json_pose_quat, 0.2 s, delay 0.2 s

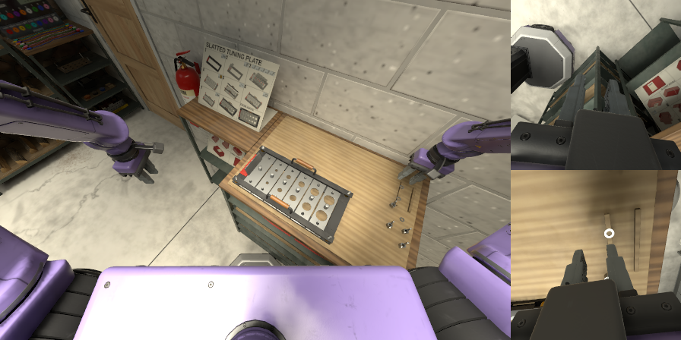R 427 -563 81, 0 1 -100, -55 -84 -1, 28. L 408 353 131, -1 0 -100, 100 -4 -1, 28. Base. Head 0 58. Camera 119 -1 629, 53 0 -85, 0 -100 0
{"right": {"position": [0.427, -0.563, 0.081], "rotation": [0.005, -0.958, 0.287, 0.000], "gripper": 0.028}, "left": {"position": [0.408, 0.353, 0.131], "rotation": [0.002, -0.720, -0.694, 0.002], "gripper": 0.028}, "base": [0.000, 0.000, 0.000], "head": [-0.003, 1.012]}

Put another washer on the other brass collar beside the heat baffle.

{"right": {"position": [0.419, -0.584, 0.072], "rotation": [0.003, -0.954, 0.301, 0.003]}, "left": {"position": [0.409, 0.353, 0.131]}}
